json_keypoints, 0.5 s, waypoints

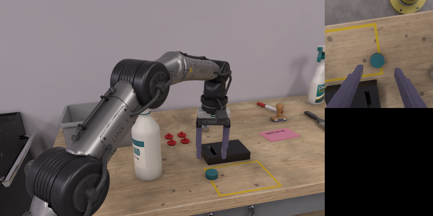R 396 -398 77, 2 2 -100, 23 97 3, 58. Camera -249 -156 487, 92 -15 -36, -18 -98 -5
{"arm": {"points": [393.9, -400.2, 197.3, 387.3, -435.6, 76.4, 405.1, -359.7, 78.3]}}

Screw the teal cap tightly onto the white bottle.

{"arm": {"points": [398.3, -400.4, 190.8, 391.2, -437.1, 70.8, 404.4, -363.2, 70.9]}}
